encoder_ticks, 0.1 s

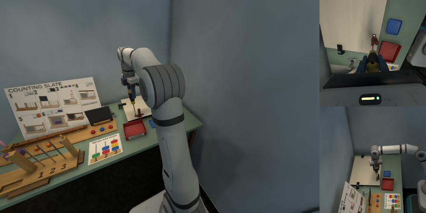R joints -2 19 75 1 87 -103, 591 24 195, -1 2 -100, -97 -26 1, 31. Torso joints 227. Base. Camera 2 113 515, 74 -34 -58, -42 -91 0
2023,2259,2902,2059,3039,877,31,227,0,0,2048

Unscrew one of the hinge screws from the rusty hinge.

2022,2261,2906,2058,3033,878,1,227,0,0,2048
